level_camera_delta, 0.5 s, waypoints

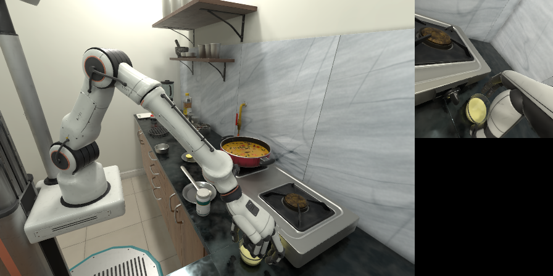R 155 554 425, -1 100 0, 85 1 -53, 94, tips 21 9 177, 33 125 178, 8 124 178, -14 57 94, -31 55 85. Camera 611, 1 39 92, 100 -2 0

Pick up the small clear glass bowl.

R500504500500500500489t500507500i500495500m500494500r500500500l500500500
